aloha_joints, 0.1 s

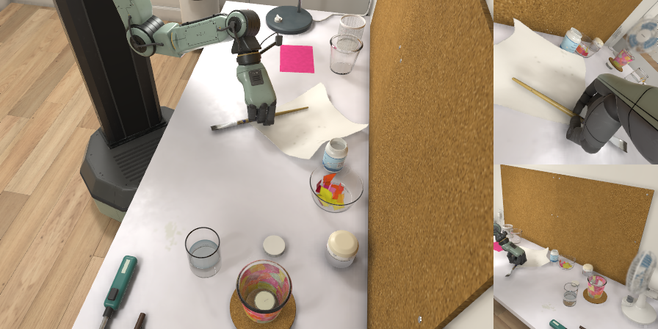R joints -31 10 108 -26 -90 41, 570 201 0, 0 0 -100, 96 -29 0, 0, tips 22 41 128, 25 65 131, 8 54 76, -14 51 69. Torso joints 537. Camera 1231 -294 786, -53 36 -77, 55 83 1
[-0.538, 0.168, 1.878, -0.462, -1.574, 0.722, 0.00, 0.022, 0.041, 0.128, 0.025, 0.065, 0.131, 0.008, 0.054, 0.076, -0.014, 0.051, 0.069, 0.537]

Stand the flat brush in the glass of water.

[-0.538, 0.182, 1.909, -0.463, -1.613, 0.702, 0.00, 0.023, 0.046, 0.126, 0.026, 0.060, 0.127, 0.008, 0.054, 0.076, -0.014, 0.052, 0.067, 0.537]
